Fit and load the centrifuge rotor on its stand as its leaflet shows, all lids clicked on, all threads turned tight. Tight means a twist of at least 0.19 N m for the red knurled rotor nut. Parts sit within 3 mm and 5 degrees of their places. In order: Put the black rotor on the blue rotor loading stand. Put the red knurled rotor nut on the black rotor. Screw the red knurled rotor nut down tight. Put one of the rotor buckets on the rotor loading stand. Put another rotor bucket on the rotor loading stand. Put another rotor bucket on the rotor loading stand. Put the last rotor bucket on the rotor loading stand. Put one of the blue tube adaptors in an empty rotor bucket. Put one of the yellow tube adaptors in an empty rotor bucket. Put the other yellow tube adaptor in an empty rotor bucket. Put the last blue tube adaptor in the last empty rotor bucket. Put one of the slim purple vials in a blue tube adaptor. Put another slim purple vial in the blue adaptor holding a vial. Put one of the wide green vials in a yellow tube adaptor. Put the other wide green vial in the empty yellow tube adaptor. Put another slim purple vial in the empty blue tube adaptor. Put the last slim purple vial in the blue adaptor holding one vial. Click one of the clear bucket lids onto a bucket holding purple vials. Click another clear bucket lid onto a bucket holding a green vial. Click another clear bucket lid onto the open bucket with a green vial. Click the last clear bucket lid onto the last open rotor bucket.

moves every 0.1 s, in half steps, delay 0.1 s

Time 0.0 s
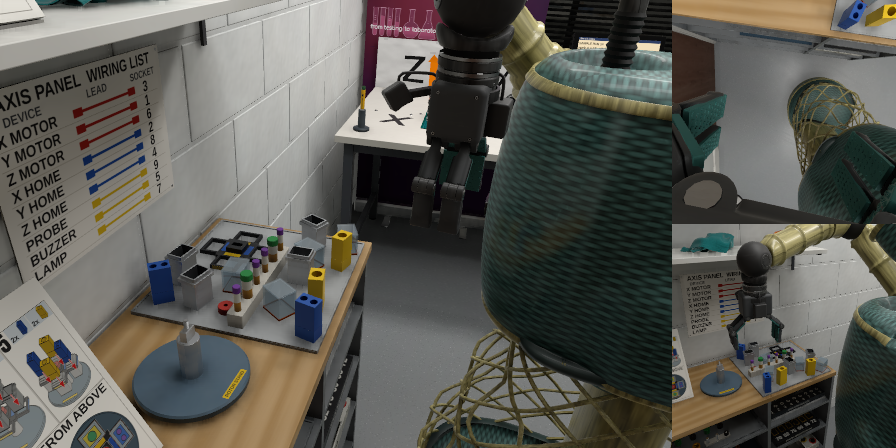C528 R531566390500600500541500591112e531487509

hold
B500500506
B500500521
R501500498 B500500538
B500500549
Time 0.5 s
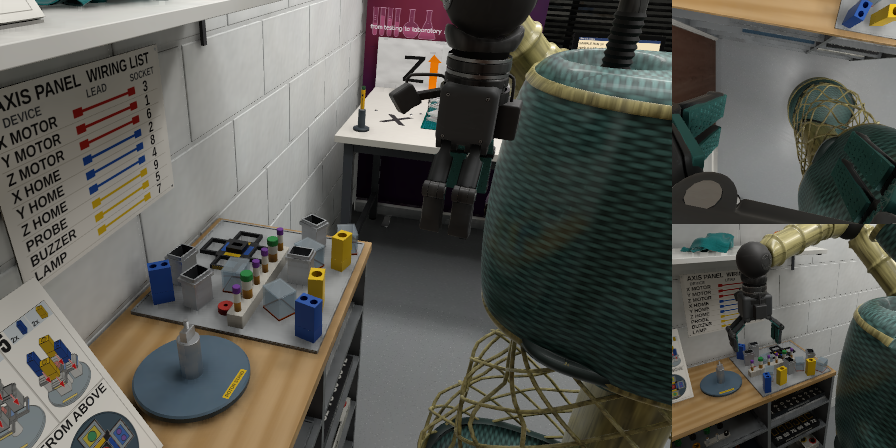C528 R534565387501600500537500593112e530487507

B500500550
B500500541
B500500523
hold
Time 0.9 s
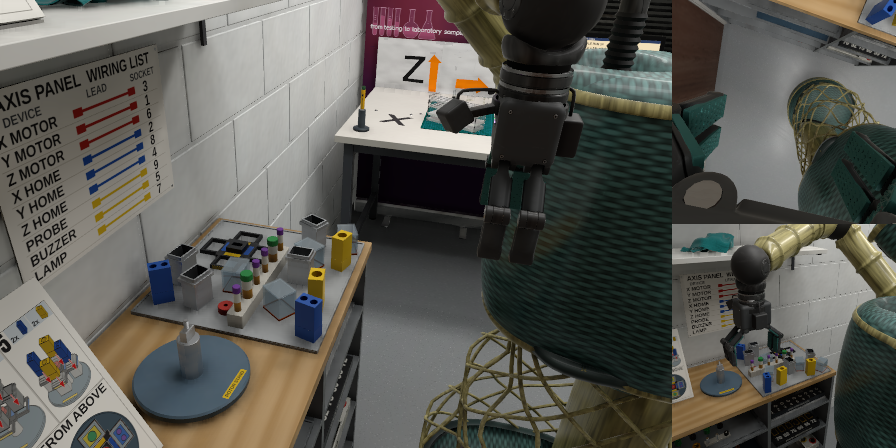C528 R544566376500600500525500597112e524487494

hold
R499500502
hold
hold
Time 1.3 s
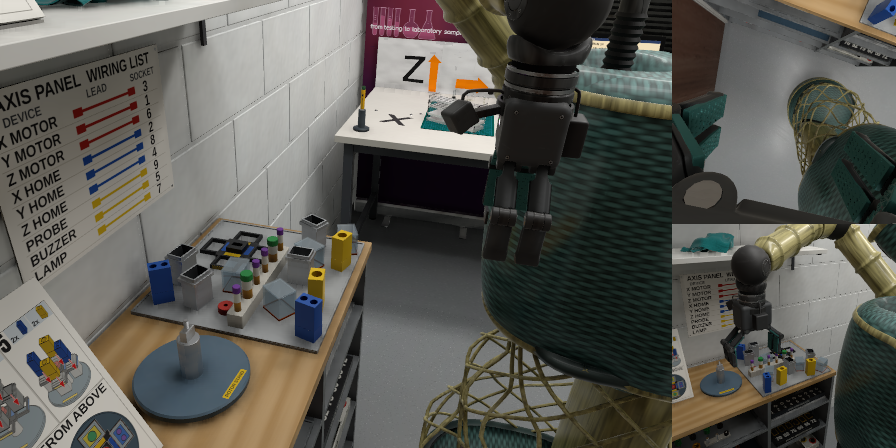C528 R544566376500600500524500597112e523487493

hold
R500502500
R500510500e500510500
R500526500e500526500
R500540500e500540500
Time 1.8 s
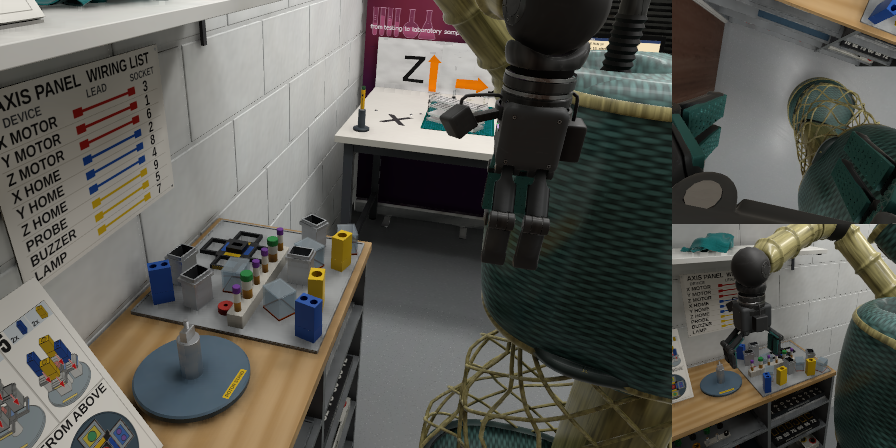C528 R544569376500600500524500597112e523490493

R500550500e498546499
R500550500e498546499
R500546500e498544499
R502542501e500540500
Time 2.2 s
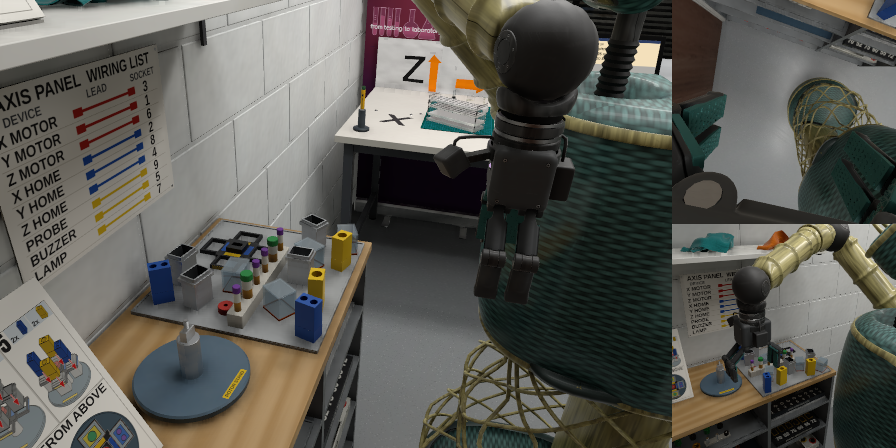C528 R544579376501600500524500597112e523500493

R502540501e500538500
R500530500e502536501
R500514500e504526501
hold
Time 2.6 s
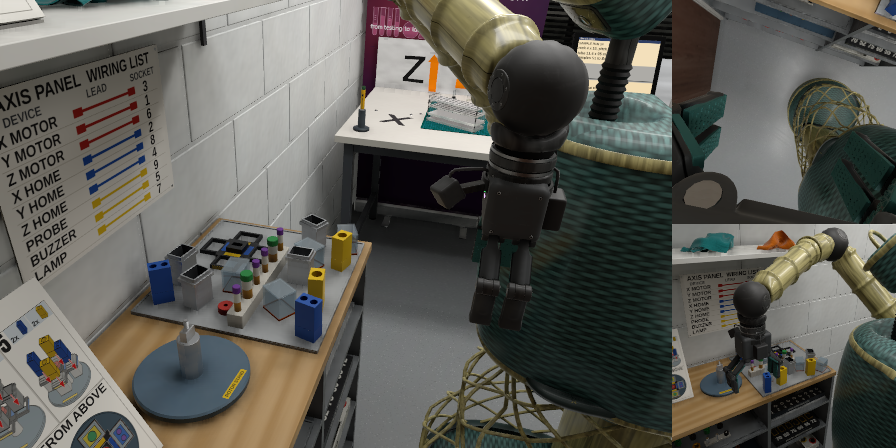C528 R544586376501600500524500597112e523507493

R500500500
hold
hold
hold
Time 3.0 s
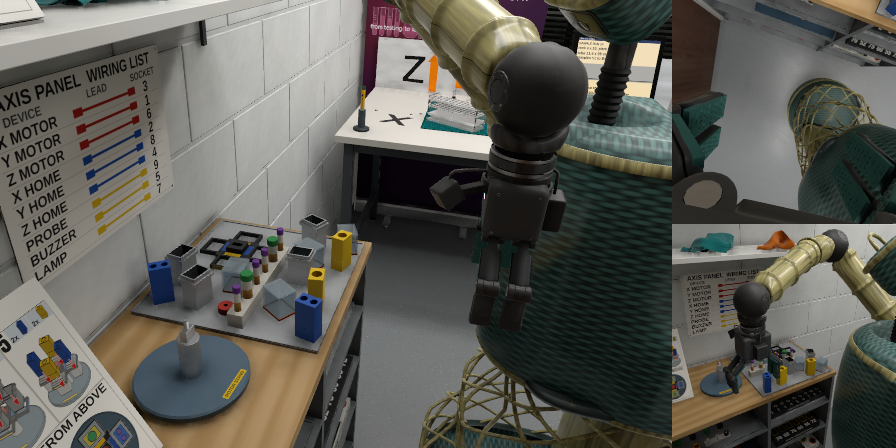C528 R544586376500600500524500597112e523507493

hold
R497500497497502501500
R491500495495502502500
R486498493492504504500
R481498489489506507500
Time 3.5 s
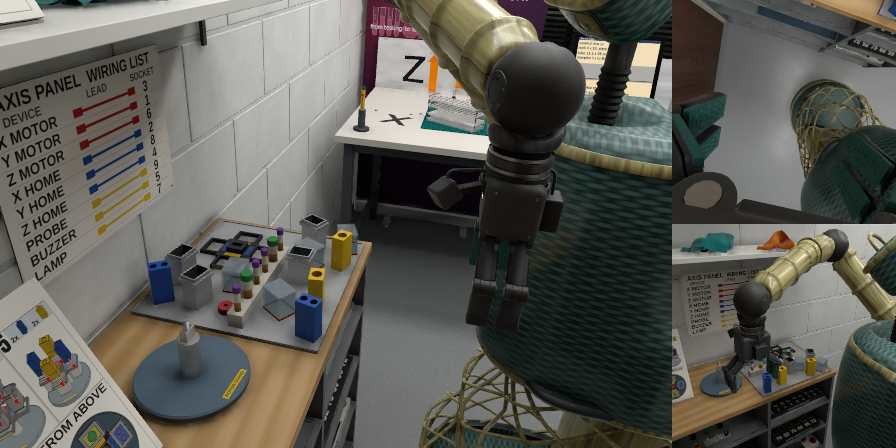C528 R542586375499600497526503596112e523507494

R475496487486506508500e497500514
R470494483482508508500e493504519
R465494481479508509500e494502521
R461492479477508511500e495500524
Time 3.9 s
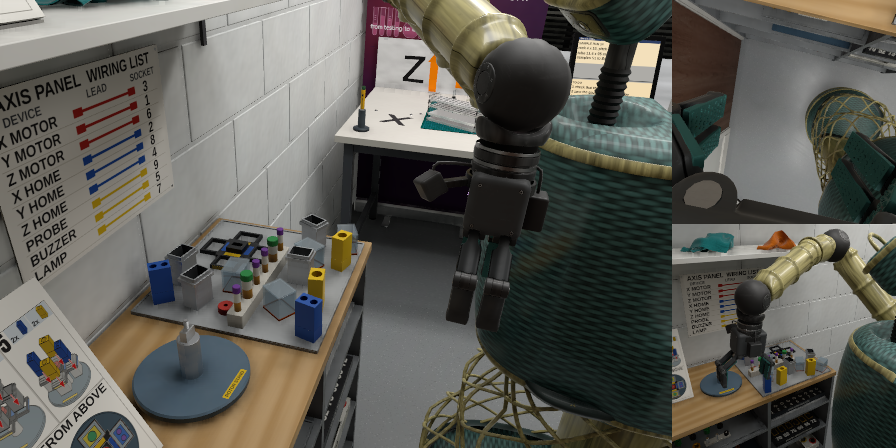C528 R536585372492599485531517594112e523507498

R457486478474510512500e497500526
R453482476472510511500e497500531
R451478476468508512500e496500533
R450472473465508513500e495500537
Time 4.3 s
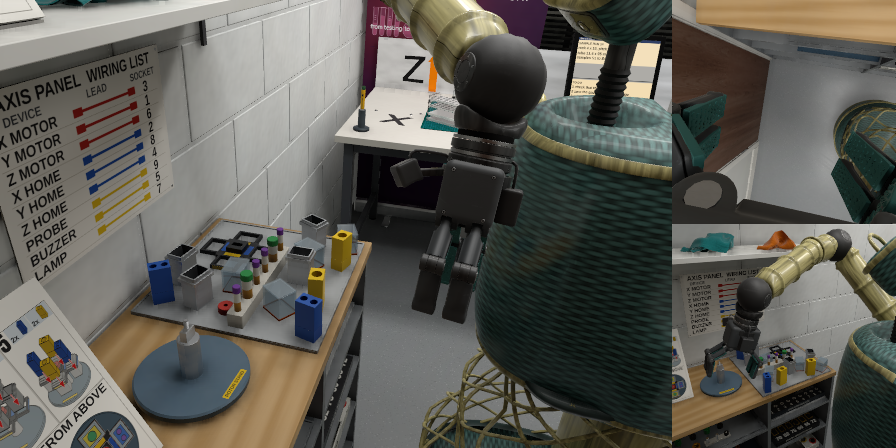C528 R527582367484594469535535587112e522508502

R450466475464508512500
R451462476462506510500
R453456478459502508500
R458452482458500510500
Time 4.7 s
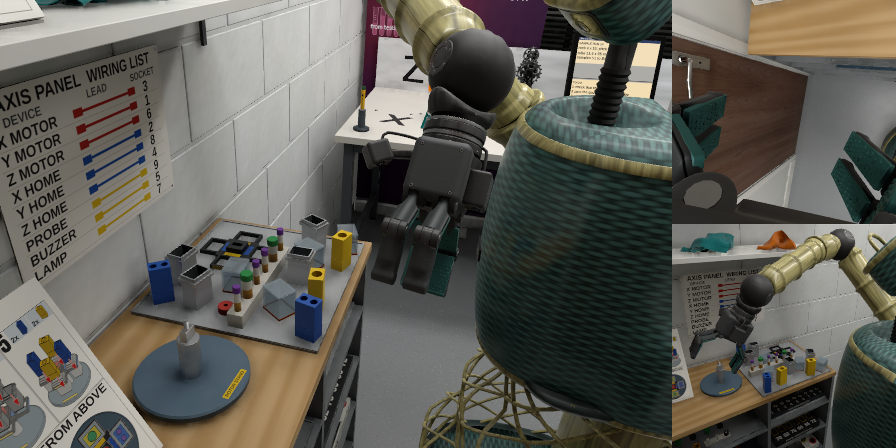C528 R517574361475580446535559572112e521508509

R462446486456498509500
R472442490457494508500
R479442494457488506500e495508554
R487442501460484504500e497506554
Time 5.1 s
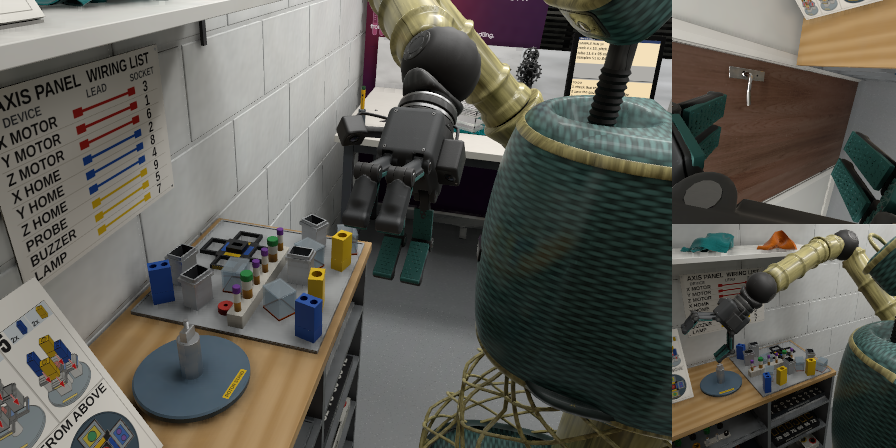C528 R509563358473558423529581551112e520509520

R499444508463482503500e497508554
R508448518463478501500e498510557
R518454526466472500500e499512559
R527462536472468500500e499516559
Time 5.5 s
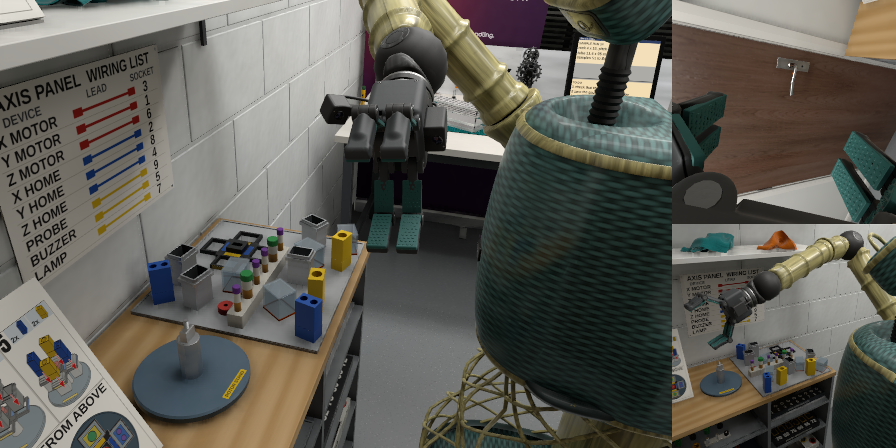C528 R510550362487531406521594528112e520510534

R535470543477466500500e498516559
R540476553482464498500e501516560
R542484560488464498500e503516561
R541496568494464500500e508516560
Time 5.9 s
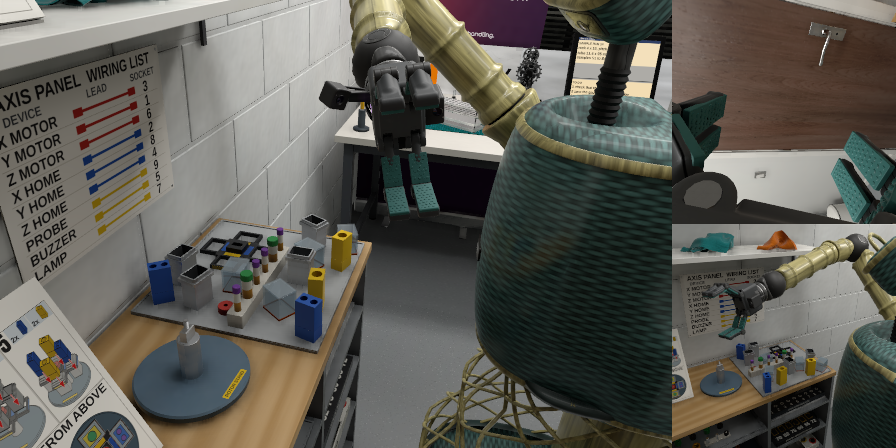C528 R518544373511518402515597520112e520514547

R533504572500468500500e508516558
R526510574504470500500e509516557
R523520577511472500500e510518555
R522530580516474502500e510518553
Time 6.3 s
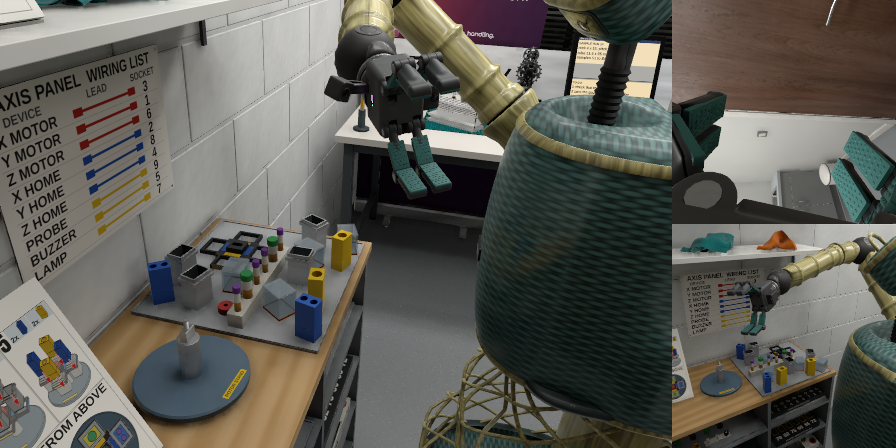C528 R525546389532521407510596525112e522518560

R516540583522476504500e511518551
R511550585526478505500e511520551
R504556589528482504500e514520550
R497560590532486505500e516518549
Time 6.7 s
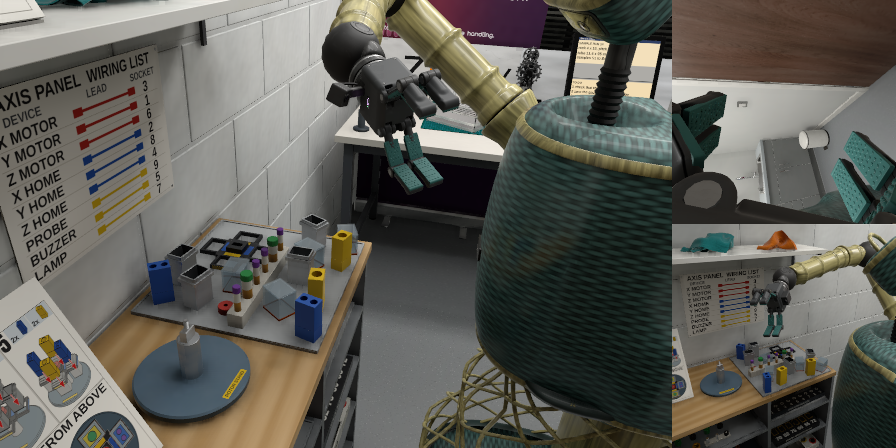C528 R527555405543535417503592540112e524521569

R491564593536490507500e515518546
R484568594538494507500e516518544
R478568594540498508500e516518542
R474566595541500511500e517518540
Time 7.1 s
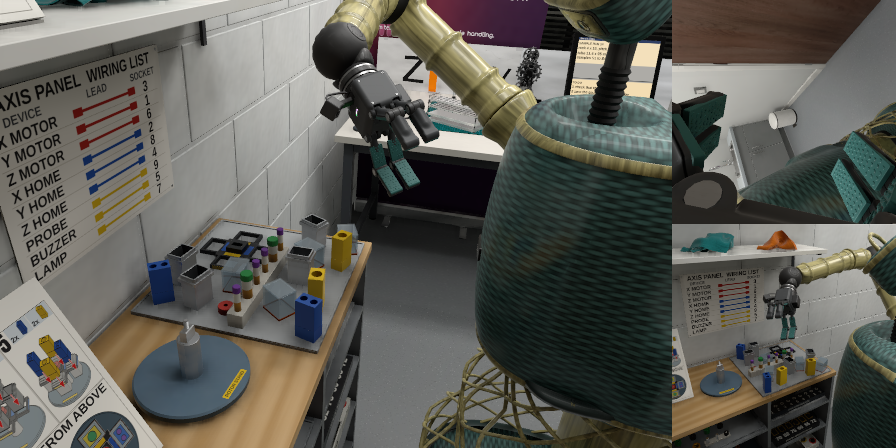C528 R524571428545559433496577564112e528528583

R469564595541504511500e518516539
R465560594540508513500e518516537
R462556592540510513500e517516534
R460552592540512513500e516516531
